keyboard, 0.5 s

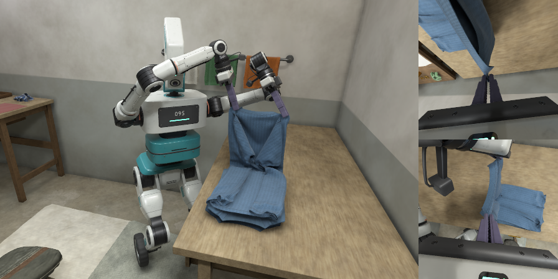R 127 304 1127, 35 94 -1, -21 7 -98, 3. L 334 316 1081, 45 79 -41, 45 19 87, 8. Base. Camera 1432, 1 38 93, 100 -3 0

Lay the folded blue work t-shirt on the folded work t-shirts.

R> a26 f6 s82 i4 e4 l4 L> a25 f4 s82 i6 e1 l4
